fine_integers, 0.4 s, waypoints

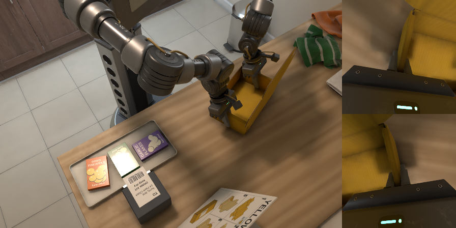R 574 -113 885, 38 0 -92, 1 -100 0, 10. L 571 122 881, 36 1 -93, 2 -100 -1, 9. Base. Camera 789 -677 1825, -37 41 -83, 79 61 -5
57406,-11326,88463,-30797,-118,-6086,980,57107,12160,88061,-30799,-340,-5685,916,0,0,0

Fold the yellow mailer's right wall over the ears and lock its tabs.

57595,-11214,86066,-30631,-94,-6786,885,57194,12186,87247,-30794,-276,-5869,728,-3,0,-1
